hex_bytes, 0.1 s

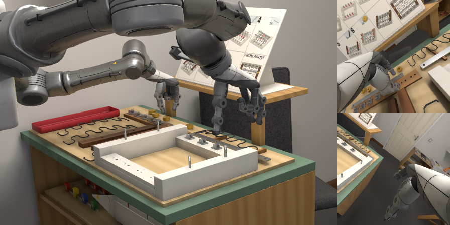R 130 357 1187, 0 100 0, 81 0 58, 104, tips 9 -10 133, 26 112 135, 7 113 135, -11 43 72. L -23 492 1845, 3 100 2, -81 4 -59, 14, tips 15 -29 134, 17 -72 135, 7 -47 80, -11 -44 71. Base. Camera 592, -1 26 96, 100 5 0

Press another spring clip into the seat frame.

8008008008008008000008008008008008008008008008008008008006D87D8846800800800DC9800800800800800800800800800800800800800800800
